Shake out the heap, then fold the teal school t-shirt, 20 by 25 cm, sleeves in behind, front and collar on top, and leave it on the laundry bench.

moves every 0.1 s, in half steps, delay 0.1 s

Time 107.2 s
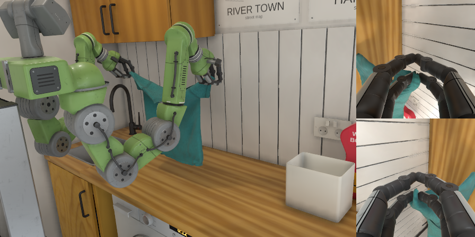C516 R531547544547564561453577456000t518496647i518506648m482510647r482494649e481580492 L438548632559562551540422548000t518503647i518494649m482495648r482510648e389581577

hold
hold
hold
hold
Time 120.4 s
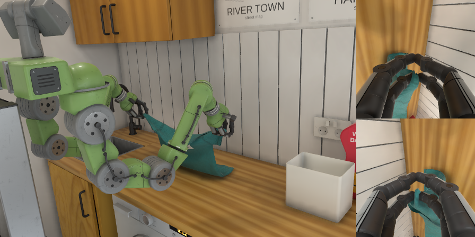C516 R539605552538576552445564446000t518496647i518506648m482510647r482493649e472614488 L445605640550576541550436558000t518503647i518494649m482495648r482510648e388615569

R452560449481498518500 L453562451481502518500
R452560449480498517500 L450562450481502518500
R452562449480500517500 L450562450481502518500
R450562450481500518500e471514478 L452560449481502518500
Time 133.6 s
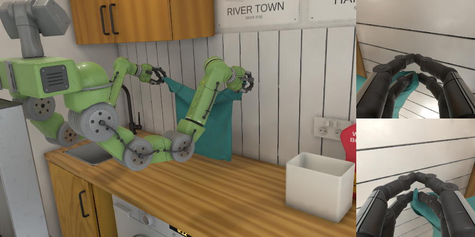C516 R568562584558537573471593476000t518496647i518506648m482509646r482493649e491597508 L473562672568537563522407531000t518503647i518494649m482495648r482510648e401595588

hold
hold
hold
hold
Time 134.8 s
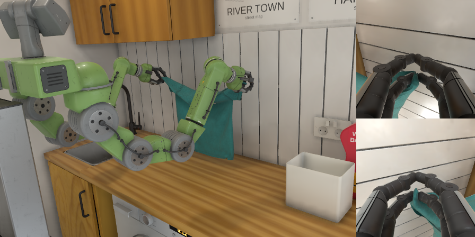C516 R568562584558537573471593476000t518496647i518506648m482509646r482493649e491597508 L473562672568537563522407531000t518503647i518494649m482495648r482510648e401595588

hold
hold
hold
hold
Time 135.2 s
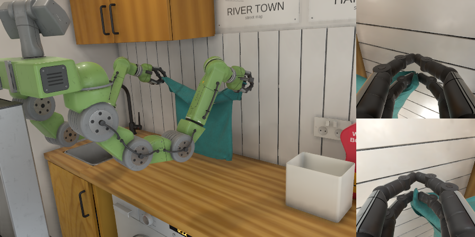C516 R568562584558537573471593476000t518496647i518506648m482509646r482493649e491597508 L473562672568537563522407531000t518503647i518494649m482495648r482510648e401595588

hold
hold
hold
hold
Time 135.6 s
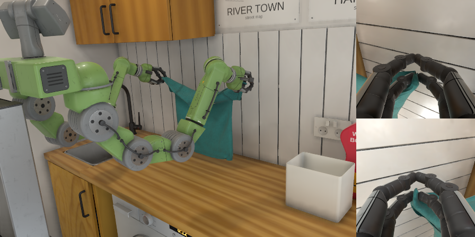C516 R568562584558537573471593476000t518496647i518506648m482509646r482493649e491597508 L473562672568537563522407531000t518503647i518494649m482495648r482510648e401595588

hold
hold
hold
hold
hold
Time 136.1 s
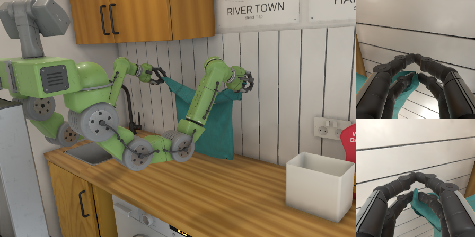C516 R568562584558537573471593476000t518496647i518506648m482509646r482493649e491597508 L473562672568537563522407531000t518503647i518494649m482495648r482510648e401595588

hold
hold
hold
hold
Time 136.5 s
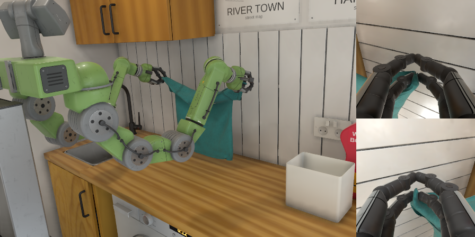C516 R568562584558537573471593476000t518496647i518506648m482509646r482493649e491597508 L473562672568537563522407531000t518503647i518494649m482495648r482510648e401595588

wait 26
R504504505 L504504505
R509512508498500501500 L512512511498500501500
R511524509495500504500 L514526514495500504500
R508536506492500506500 L509536511494502505500
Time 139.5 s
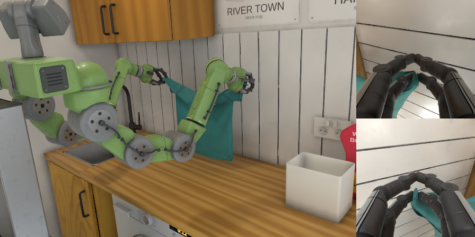C516 R569565586557539572470592474000t518496647i518506648m482509646r482493649e492597509 L475565674567539563524408532000t518503647i518494649m482495648r482510648e402594589

R495542494492500506500 L495540497494502508500
R482540481491500508500 L482540481492500509500
R472538474492500509500 L474538472491500508500
R473536471492500509500 L471536469491500508500
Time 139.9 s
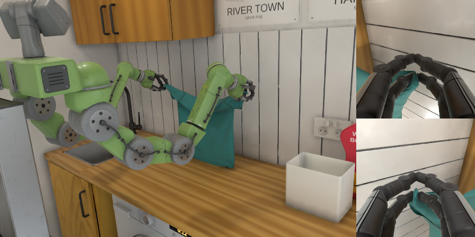C516 R567574584555546569465588469000t518496647i518506648m482510646r482493649e490601507 L473574672566546560529412537000t518503647i518494649m482495648r482510648e400597587

R473538471491500508500 L471538472491500511500
R474538472489500509500 L474538472491500511500
R474538472489498509500 L474538475489502509500
R474536472491500511500 L472536474489502509500
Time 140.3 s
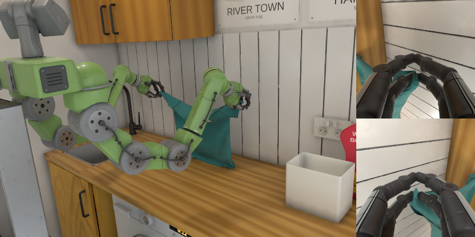C516 R562582578552554566460584463000t518496647i518506648m482510647r482493649e488605505 L467582666562554556534416543000t518503647i518494649m482495648r482510648e397601584

R473536471491500511500 L470534470491500511500
R471532469489500509500 L469534469491500511500
R470532468489498509500 L470534470489502509500
R470532468489498509500 L470532470489502509500
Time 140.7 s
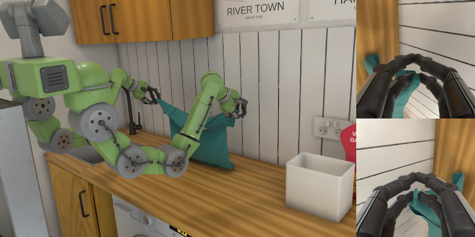C516 R556590572548562562455578457000t518496647i518506648m482510647r482493649e485609502 L461590660559562552540422548000t518503647i518494649m482495648r482510648e394605581

R471534469489500509500 L470532470489500509500
R471534469491500511500 L471532469491500511500
R471532469491498511500 L471534469491500511500
R471532469488498510500 L470534470489502509500
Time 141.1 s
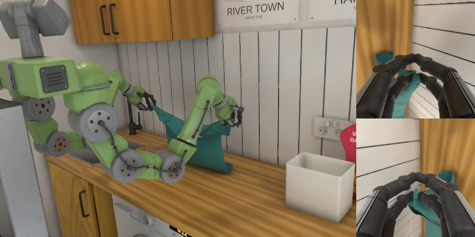C516 R550597565543569558450572452000t518496647i518506648m482510647r482493649e482612499 L456597654554569547545428553000t518503647i518494649m482495648r482510648e392607577

R471532469488500510500 L469532469489502509500
R470534470491500511500 L470532470491500511500
R471534469491500511500 L470534470489500512500
R471534469488498510500 L470534470488502510500
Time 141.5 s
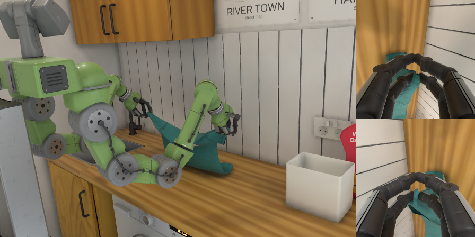C516 R544605559538576553445565447000t518496647i518506648m482510647r482493649e478615496 L449605648550576542550435558000t518503647i518494649m482495648r482510648e389610573

R474534469488498510500 L471534469488502510500
R473534471488500510500 L473534471489500509500
R471534469489500512500 L471536472489500512500
R471534469489500512500 L470534470489500512500
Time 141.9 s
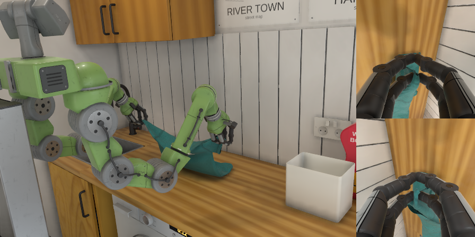C516 R539612552532582547441556442000t518496647i518506648m482510647r482494649e475617493 L444612641544582536555444562000t518503647i518494649m482494648r482509647e386612569

R471534469488498510500 L470534470488500510500
R473534471489498509500 L470532470489502509500
R471534469488500510500 L470534470488502510500
R471534469489500512500e491512492 L470534470489500512500e494498492
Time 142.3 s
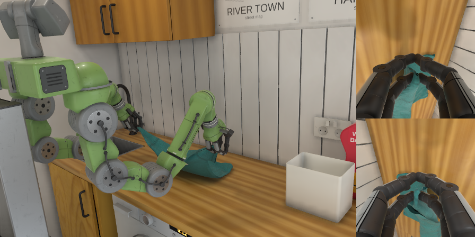C516 R533620546526588540438547437000t518496647i518506648m482510647r482494648e471618489 L437620635538588528559453566000t518503647i518494649m482494648r482509647e383613565

R470534470489498512500e487508490 L473534471489500512500e491506486
R473534471489498512500e480498486 L473534471489502512500e496506493
R473532471488500510500 L471534469488502510500
R471536469488500510500 L470536470488500510500
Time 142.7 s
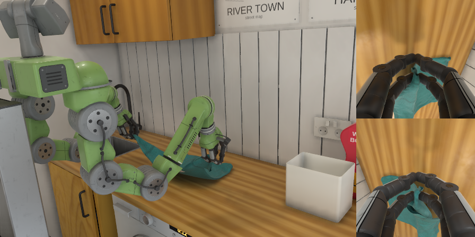C516 R527627540519592533435537433000t518496647i518506648m482510647r482494648e466619486 L432627629531593521563463569000t518503647i518494649m482494648r482509647e381615562

R471534469488500510500 L470534470488500510500
R471532469489498512500 L471530472489500512500
R477526475491498511500 L477526475491502511500
R485520482492500506500 L482520481492502506500
